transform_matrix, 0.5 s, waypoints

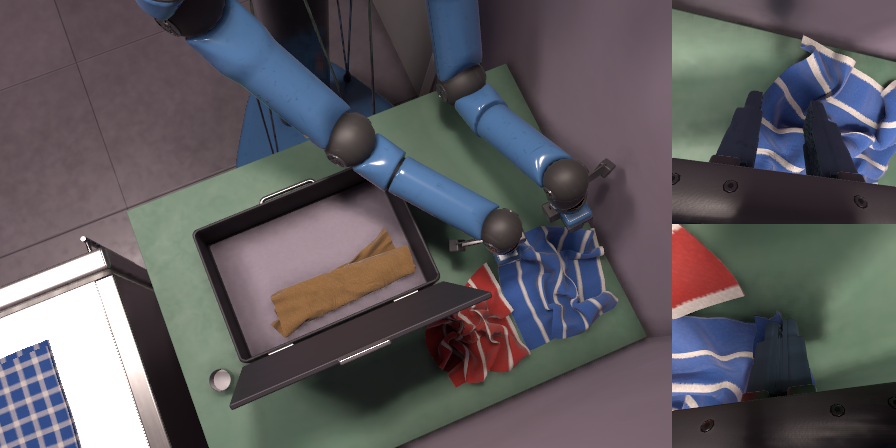R 571 216 17, 6 25 -97, -100 7 -4, 1. L 571 347 92, 20 31 -93, 98 1 21, 37. Base. Camera 674 -210 1339, -21 8 -97, 37 93 0
right matrix: -0.054 -0.997 0.060 0.571 -0.965 0.068 0.254 0.216 -0.257 -0.044 -0.965 0.017; gripper: 0.001
left matrix: -0.076 0.978 0.196 0.571 0.951 0.012 0.308 0.347 0.298 0.210 -0.931 0.092; gripper: 0.037
base: 0.000 0.000 0.000

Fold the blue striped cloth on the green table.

right matrix: -0.049 -0.994 0.103 0.555 -0.976 0.069 0.207 0.212 -0.213 -0.090 -0.973 0.045; gripper: 0.000
left matrix: -0.077 0.978 0.195 0.571 0.952 0.014 0.305 0.348 0.295 0.209 -0.932 0.092
base: 0.001 0.000 0.000
